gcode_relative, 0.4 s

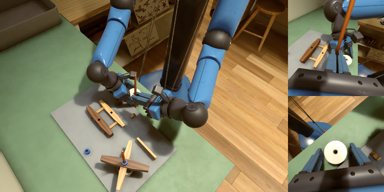R 450 49 24, -43 38 -82, 67 74 0, 76. L 518 114 150, 0 -90 -43, -100 0 0, 7. Base. Camera 816 327 724, -46 -29 -84, -57 82 4

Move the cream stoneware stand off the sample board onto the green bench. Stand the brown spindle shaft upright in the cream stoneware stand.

T1 G91 G1 X3.8 Y-5.4 Z13.7
T2 G91 G1 X-2.3 Y-1.5 Z-0.3 A0.0 B0.0 C0.0 S0.3
